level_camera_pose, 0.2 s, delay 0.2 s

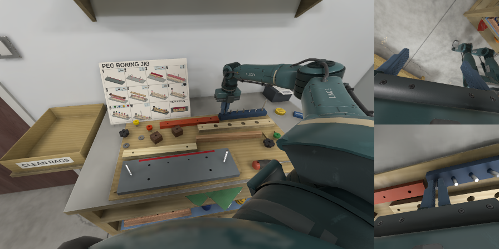R 190 442 596, 1 100 0, 99 -1 16, 8. L -558 212 -189, 0 100 0, 81 0 59, 110. Base. Head -36 42. Camera 501, 0 67 74, 100 0 0
R548611399501600500599499516008 L361553203500600500581500559110 B500500500 E500500

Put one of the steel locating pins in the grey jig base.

R547608399501600500599499516000
